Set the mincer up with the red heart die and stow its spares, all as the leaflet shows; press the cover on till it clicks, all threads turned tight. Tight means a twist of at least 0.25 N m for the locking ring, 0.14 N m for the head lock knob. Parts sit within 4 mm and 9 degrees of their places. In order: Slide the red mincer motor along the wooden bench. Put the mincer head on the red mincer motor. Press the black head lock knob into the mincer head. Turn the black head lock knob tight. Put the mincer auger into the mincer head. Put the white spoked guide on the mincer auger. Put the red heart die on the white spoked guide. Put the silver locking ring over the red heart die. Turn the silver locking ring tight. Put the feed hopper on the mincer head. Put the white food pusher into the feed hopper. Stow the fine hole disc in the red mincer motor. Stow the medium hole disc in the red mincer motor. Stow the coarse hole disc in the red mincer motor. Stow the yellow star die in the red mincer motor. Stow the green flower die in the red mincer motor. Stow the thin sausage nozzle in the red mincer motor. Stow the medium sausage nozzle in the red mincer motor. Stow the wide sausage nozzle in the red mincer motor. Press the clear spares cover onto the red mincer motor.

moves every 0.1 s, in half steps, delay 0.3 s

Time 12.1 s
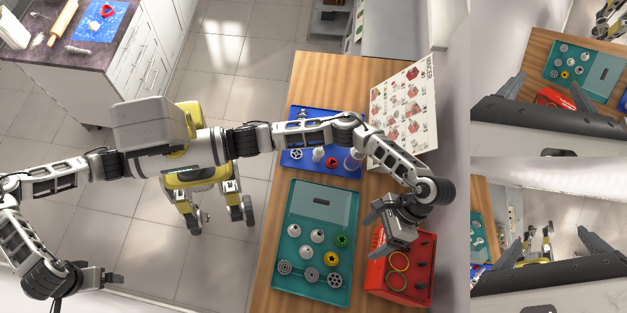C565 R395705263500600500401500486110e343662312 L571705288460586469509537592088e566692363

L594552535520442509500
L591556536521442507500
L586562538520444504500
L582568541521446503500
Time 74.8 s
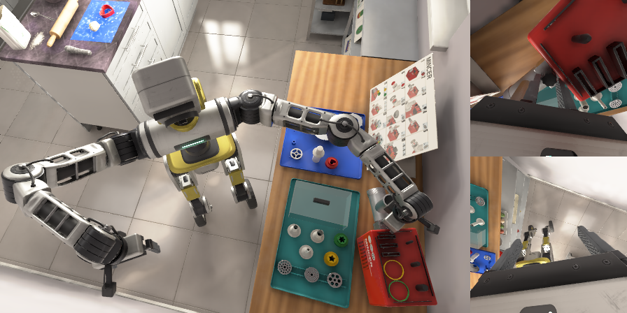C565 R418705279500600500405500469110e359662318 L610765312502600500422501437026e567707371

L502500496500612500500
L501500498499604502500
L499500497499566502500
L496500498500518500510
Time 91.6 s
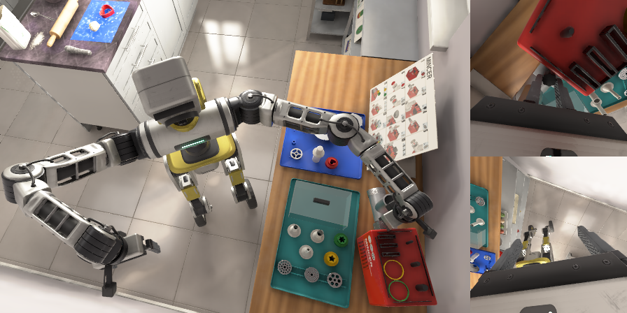C565 R418705279500600500405500469110e359662318 L610765312502600499407501464026e567707371

L499500497499566502500
L496500498500516500510
L494500499500458500506
L494500499499412502500
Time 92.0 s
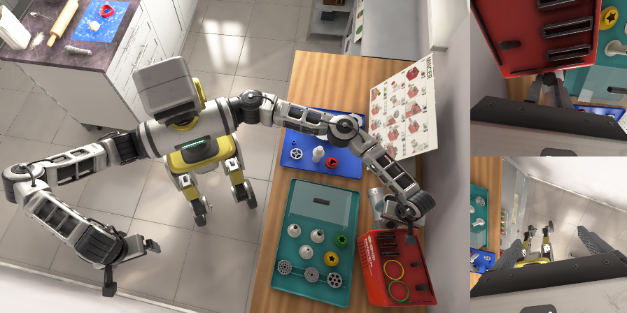C565 R418705279500600500405500469110e359662318 L611765312501600498407501536026e567707370

L492500499499392502500
L493500497499388502500e500494504
L495500498499386502500e498492504
L496500498500394500500
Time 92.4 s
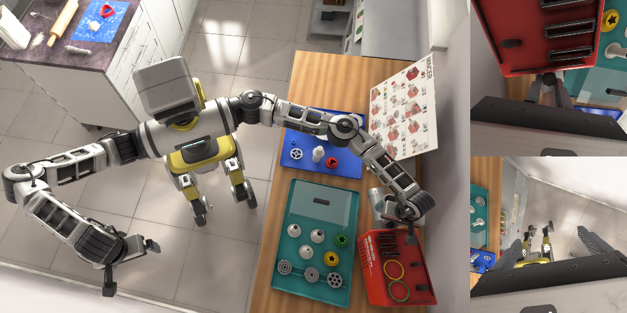C565 R418705279500600500405500469110e359662318 L611765312501600498403501523026e567707371

L498500499500434500500
L500500500500484500469
L503500499498542499500
L503500499498588499500
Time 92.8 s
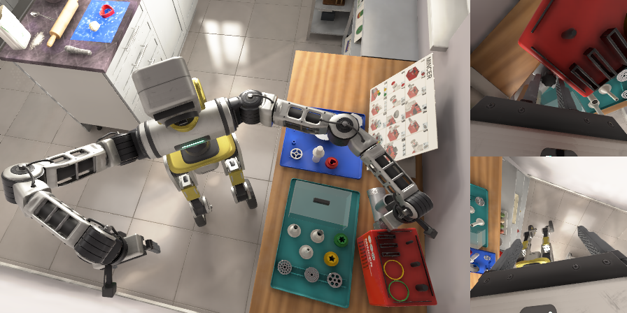C565 R418705279500600500405500469110e359662318 L610766312501600499412501452032e567706371

L503500497500610500500
L503500497500614500500
L502500496498614499500
L500500496498606499500
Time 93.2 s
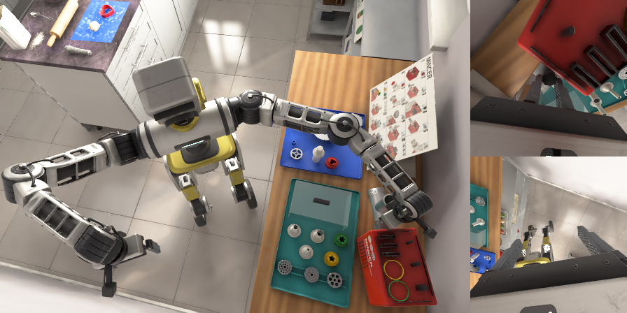C565 R418705279500600500405500469110e359662318 L610765312501600499407501464026e567707372

L497500497500568500500
hold
L495500498
hold
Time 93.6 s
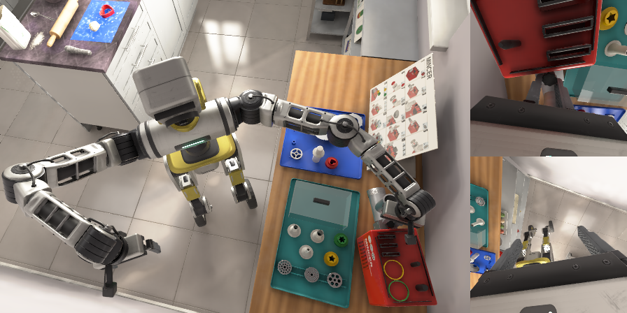C565 R418705279500600500405500469110e359662318 L611766312500600498410501543026e567707371

hold
L495500498499456502510
L492500499499408502505
L496502500500390500500
L499502502500388500500e500492509
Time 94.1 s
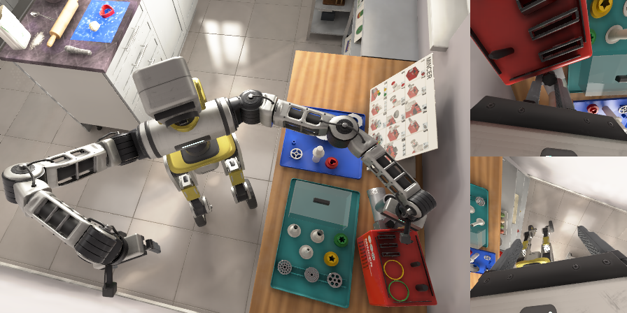C565 R418705279500600500405500469110e359662318 L611766312500600498415501552026e567708370

L497500501500388500500
L498498499500396500500
L498500499500434500500
L500500500500484500469
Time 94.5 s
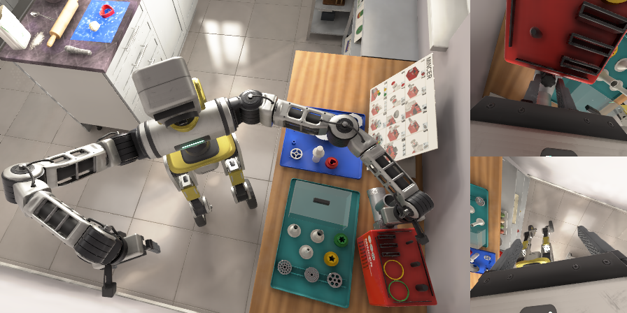C565 R418705279500600500405500469110e359662318 L610766312501600498402501481031e567707371

L503500499500542500500
L503500499500588500500
L503500499498610499500
L503500499498614499500
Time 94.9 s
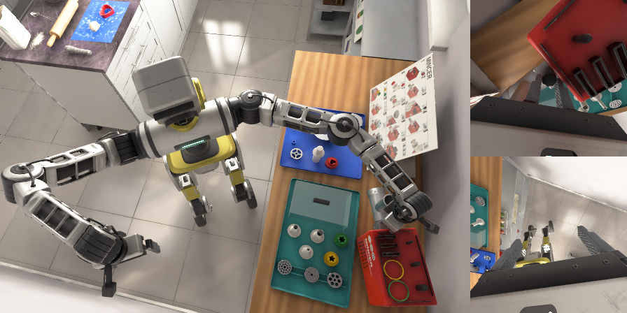C565 R418705279500600500405500469110e359662318 L610766312502600499423501436026e567706371

L502500496500614500500
L502500496500606500500
L499500497500568500500
hold
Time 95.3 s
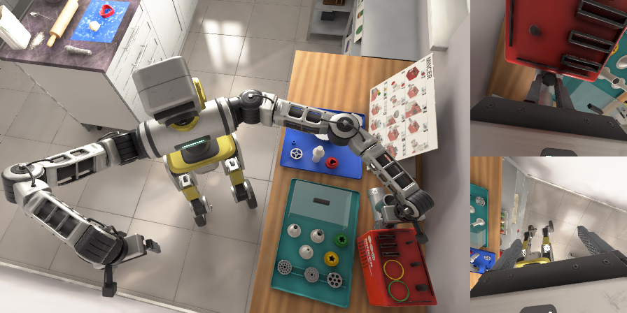C565 R418705279500600500405500469110e359662318 L610766312501600498400501495026e567707372

hold
L495500498500502500500
hold
hold
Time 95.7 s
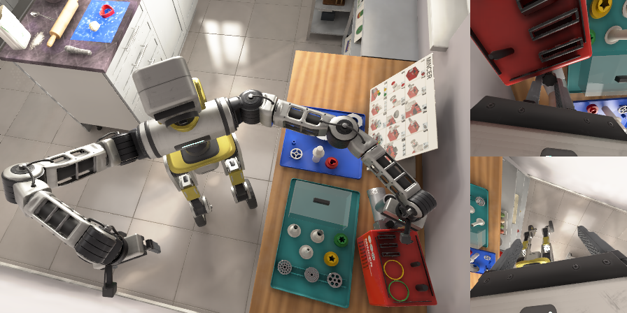C565 R418705279500600500405500469110e359662318 L611766312500600498415501553026e567708370

L494500499500454500510
L494500499500408500505
L496500500500390500500e502492505
L497500501500388500500
L497500501500388500500
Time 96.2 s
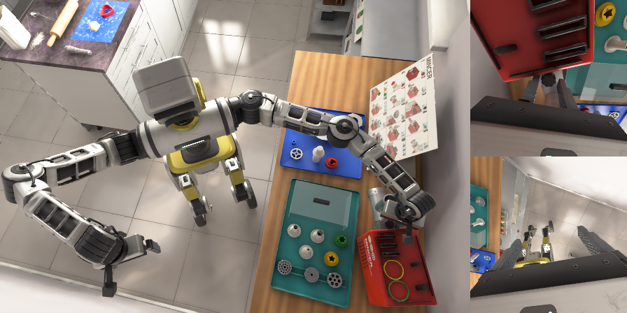C565 R418705279500600500405500469110e359662318 L611766312500600498409501542036e567708370

L498500499500396500500
L498500499500434500500
L498502499500484500469
L503502499500542500500
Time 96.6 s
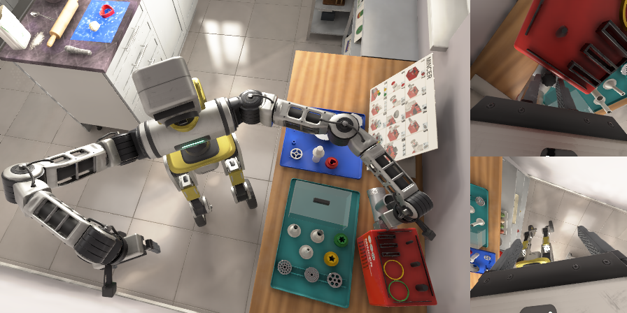C565 R418705279500600500405500469110e359662318 L610766312502600499412501452031e567707371

L503502499500588500500
L503502499500608500500
L503500499500614500500
L502500496500614500500
